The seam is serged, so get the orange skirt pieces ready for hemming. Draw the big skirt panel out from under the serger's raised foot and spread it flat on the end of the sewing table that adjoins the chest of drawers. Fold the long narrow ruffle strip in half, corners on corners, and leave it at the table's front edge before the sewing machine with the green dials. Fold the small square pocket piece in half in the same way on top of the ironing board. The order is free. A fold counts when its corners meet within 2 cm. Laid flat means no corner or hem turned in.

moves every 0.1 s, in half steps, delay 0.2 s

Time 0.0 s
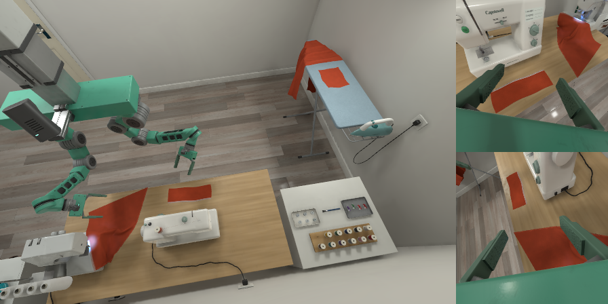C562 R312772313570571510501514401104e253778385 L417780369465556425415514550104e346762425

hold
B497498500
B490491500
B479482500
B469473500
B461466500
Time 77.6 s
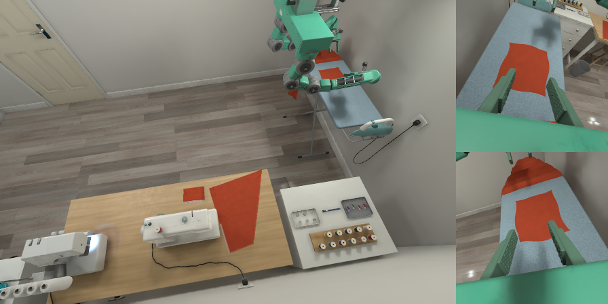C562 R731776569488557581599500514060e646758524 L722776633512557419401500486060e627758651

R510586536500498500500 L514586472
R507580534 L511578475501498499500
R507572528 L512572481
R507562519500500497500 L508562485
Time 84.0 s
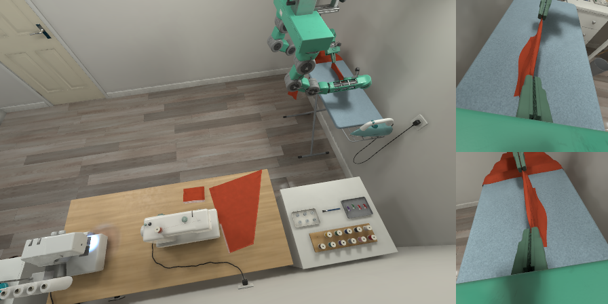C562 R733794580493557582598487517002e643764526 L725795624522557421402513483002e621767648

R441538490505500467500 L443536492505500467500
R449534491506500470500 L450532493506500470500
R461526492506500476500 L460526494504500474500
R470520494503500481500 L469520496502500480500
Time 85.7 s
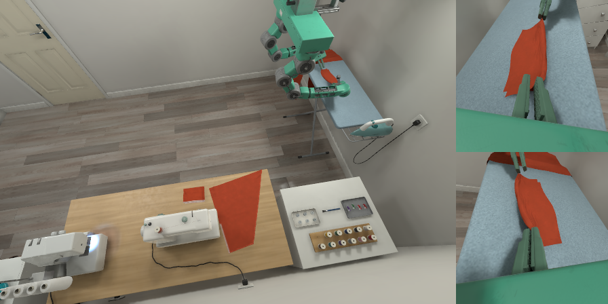C562 R716803577511551585589458515002e614770525 L708803621538552423411542485018e594772640

R490474499496498513540 L491474498498500514500
R497464497494498527539 L496464502494500527500
R510452492493498534500 L506452511493500534500
R517446481493500534500e564490498 L510446525493500534500
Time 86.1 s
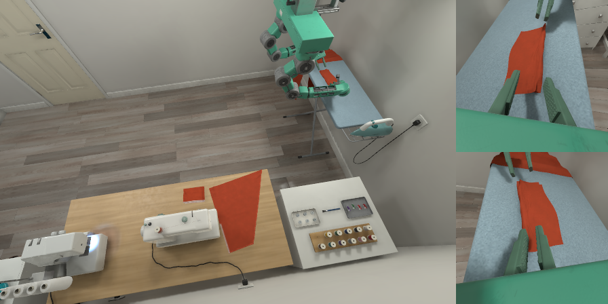C562 R714801576509553585590460515020e614769525 L706801621536553423409539485049e594771640

R525442463494500530500e571488496 L512442543494500530500
R534440450494500527500e545494498 L516440560496500526500e568472526
R539440441497500524500 L519438568496500523500
R541444443497498521500 L519444568497500521500
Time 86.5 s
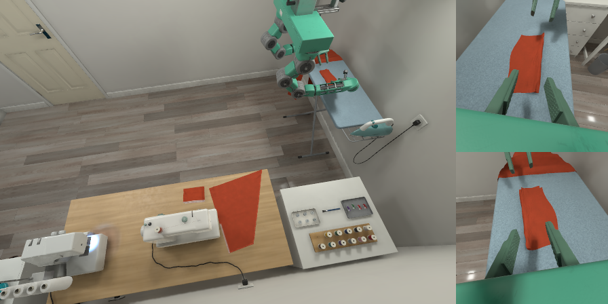C562 R716791573497557582597481517050e625767525 L707791625524556421403518483050e604767643

R538446446497498519500 L516448563497502519500
R532454453497500516500 L516456554498502514500
R517474472e532462491 L507474534499500510500e528478517
R507490490499500504500e511482497 Le510492507
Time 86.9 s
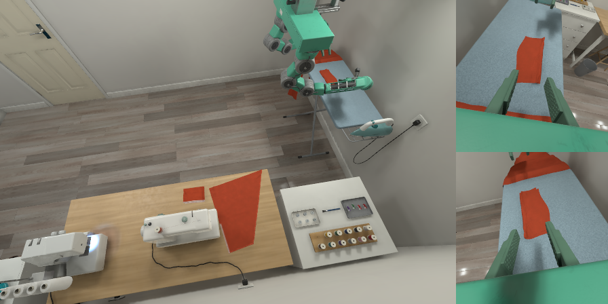C562 R724779562488557581598496517050e639760522 L711780638516557419402504483050e616760649

hold
hold
hold
hold
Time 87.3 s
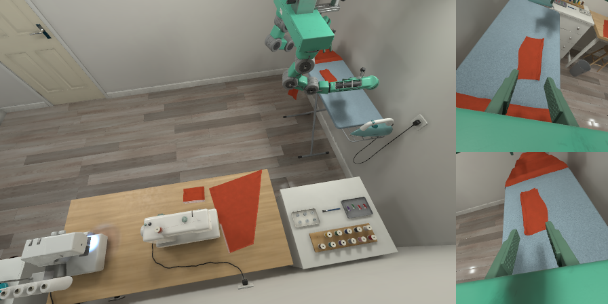C562 R726776558486558580599501517050e643755521 L712776642514557419401499483050e620757651

L500500500
hold
R499500501
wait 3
R503492494500500500540 L502492504500500500540
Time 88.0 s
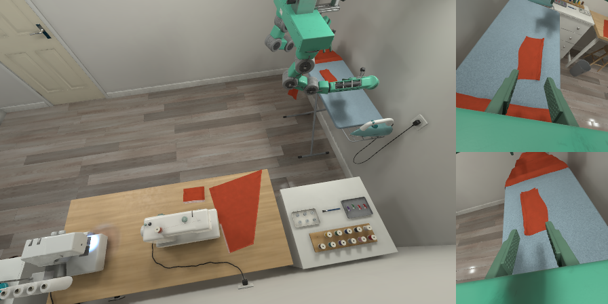C562 R726776559486558580599500517050e643756521 L712776642514557419401499483050e620757651

R504484490500500500540 L502484510500500500540
R506478487500500500540 L502478513500500500540
R507478490500500500540 L501478514500500500540
R505478488500500500540 L501478514500500500540
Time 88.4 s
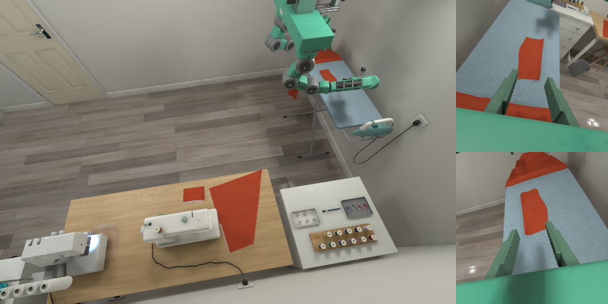C562 R727774557486558580599500517050e644754521 L712774644514557419401499483058e621756652

R505478488500500500540 L502478513500500500537
R505486491500500500540 L502486507
R503494497500500500534
hold
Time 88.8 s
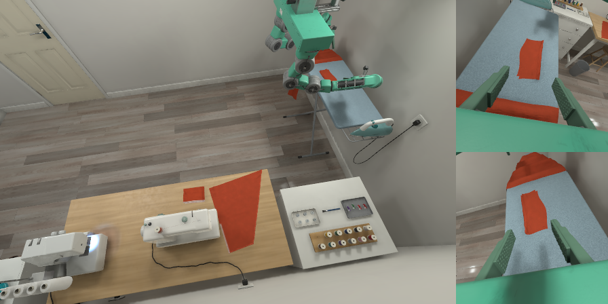C562 R728770555486558580599500517074e645752520 L712770646514557419401499483089e622753653

hold
L500500500
hold
hold
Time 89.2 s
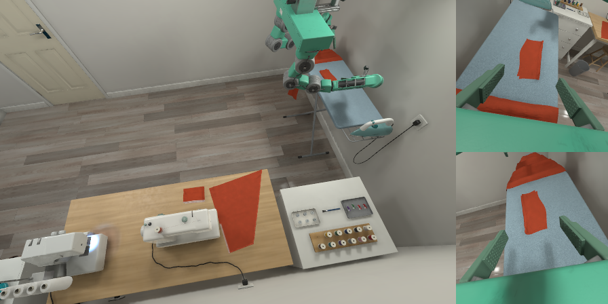C562 R728770555486558580599500517104e645751520 L712770646514557419401499483104e622753653

hold
hold
hold
hold
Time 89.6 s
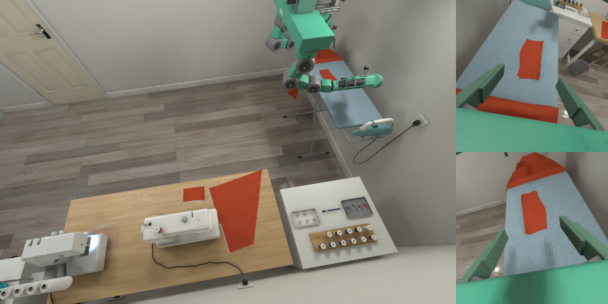C562 R728770555486558580599500517104e645751520 L712770646514557419401499483104e622753653

hold
hold
hold
hold
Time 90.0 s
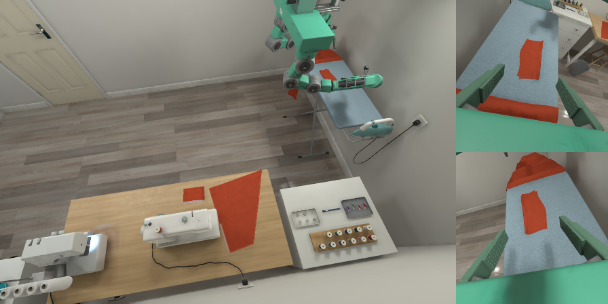C562 R728770555486558580599500517104e645751520 L712770646514557419401499483104e622753653

done
